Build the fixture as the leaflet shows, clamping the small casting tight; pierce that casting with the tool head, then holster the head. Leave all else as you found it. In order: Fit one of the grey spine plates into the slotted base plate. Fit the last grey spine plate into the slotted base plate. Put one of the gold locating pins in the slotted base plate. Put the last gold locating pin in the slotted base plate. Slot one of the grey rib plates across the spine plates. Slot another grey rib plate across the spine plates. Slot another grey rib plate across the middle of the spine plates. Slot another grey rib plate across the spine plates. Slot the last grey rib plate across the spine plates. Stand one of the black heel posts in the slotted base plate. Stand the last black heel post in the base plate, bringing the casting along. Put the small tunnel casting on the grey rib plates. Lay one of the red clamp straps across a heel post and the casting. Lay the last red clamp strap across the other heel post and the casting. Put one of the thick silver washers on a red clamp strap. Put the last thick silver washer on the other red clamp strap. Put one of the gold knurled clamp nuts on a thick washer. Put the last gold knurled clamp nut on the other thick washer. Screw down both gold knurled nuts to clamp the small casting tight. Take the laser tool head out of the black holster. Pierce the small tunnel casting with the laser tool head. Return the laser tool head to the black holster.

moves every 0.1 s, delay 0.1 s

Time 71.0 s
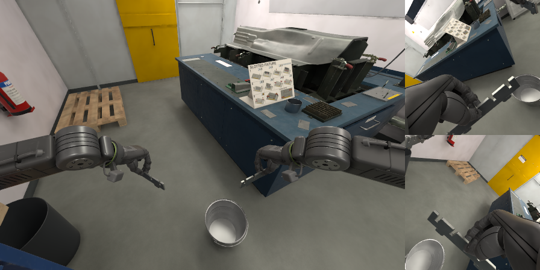C540 R547597325500600500450500587000t512533604i520545605m506545605r492536547l482535543e623551266 L454597325500600500449500414000t513467604i520455605m506455605r492464547l482465543e377553268 E500540

B483479513
B486484510
B490488508
B493492505
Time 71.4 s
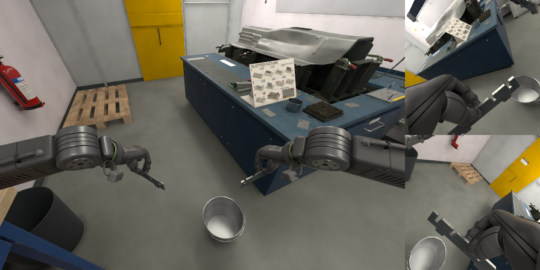C540 R547597325500600500450500587000t512533604i520545605m506545605r492536547l482535543e623551266 L454597325500600500449500414000t513467604i520455605m506455605r492464547l482465543e377553267 E500540

hold
hold
hold
B500499500
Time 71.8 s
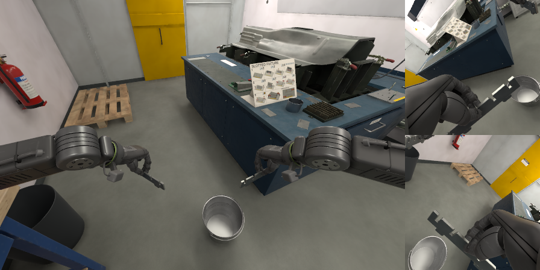C540 R547597324500600500450500587000t512533604i520545605m506545605r492536547l482535543e624551265 L455597325500600500449500414000t513467604i520455605m506455605r492464547l482465543e377553267 E500540

B501496501
Lt500485494i499504499m498510495 B502492501
B503487502
B504482502
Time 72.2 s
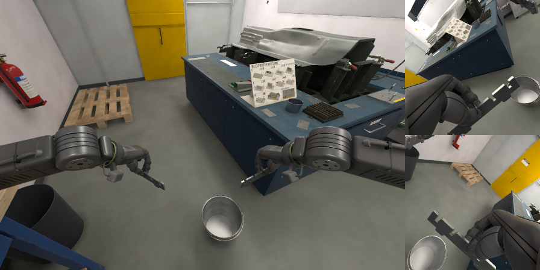C540 R547597324500600500450500587000t512533604i520545605m506545605r492536547l482535543e624551265 L455597325500600500449500414000t513467604i520455605m506455605r492464547l482465543e378553267 E500540

Rt503515494i499493498 B505477503
Li499505498m499509496 B507472503
B508467504
B509463505
